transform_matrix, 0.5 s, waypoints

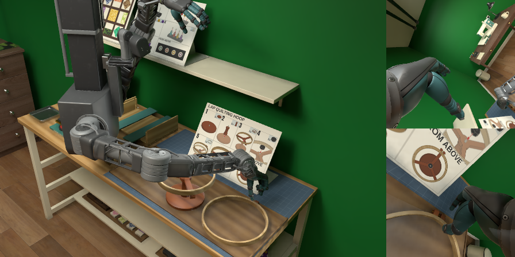R 728 -199 62, 11 -24 -96, 67 73 -10, 27, tips 15 18 124, 15 76 126, 7 44 74, -10 40 66. L 436 -114 733, 56 4 -83, -58 73 -36, 96, tips 15 12 123, 21 -106 124, 4 -106 125, -13 -107 122. Base. Camera 520 -1416 1098, -5 86 -51, 100 7 3
right matrix: -0.731 0.673 0.112 0.728 0.637 0.732 -0.239 -0.199 -0.243 -0.104 -0.964 0.062; gripper: 0.027; thumb: 0.015 0.018 0.124; index: 0.015 0.076 0.126; middle: 0.007 0.044 0.074; ring: -0.010 0.040 0.066
left matrix: -0.590 -0.579 0.562 0.436 -0.681 0.731 0.037 -0.114 -0.432 -0.362 -0.826 0.733; gripper: 0.096; thumb: 0.015 0.012 0.123; index: 0.021 -0.106 0.124; middle: 0.004 -0.106 0.125; ring: -0.013 -0.107 0.122
base: 0.000 0.000 0.000

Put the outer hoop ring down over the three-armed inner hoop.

right matrix: -0.729 0.674 0.115 0.729 0.638 0.731 -0.240 -0.199 -0.246 -0.102 -0.964 0.041; gripper: 0.019; thumb: 0.015 0.023 0.124; index: 0.015 0.070 0.126
left matrix: -0.591 -0.579 0.562 0.436 -0.681 0.731 0.036 -0.115 -0.432 -0.362 -0.826 0.733
